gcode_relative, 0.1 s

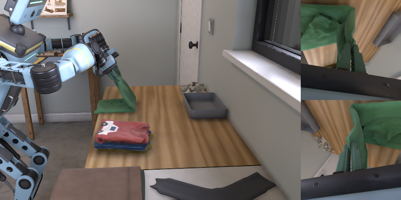R 599 -67 176, 52 33 -79, -83 0 -55, 4. L 596 75 176, 52 -32 -79, 84 1 54, 4. Base. Camera 694 -1465 602, 5 93 -36, 100 -5 0

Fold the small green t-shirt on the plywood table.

T1 G91 G1 X-11.9 Y0.4 Z-8.2 A0.0 B-1.1 C0.0 S0.0
T2 G91 G1 X-11.1 Y0.6 Z-7.7 A0.2 B-1.4 C0.2 S6.4
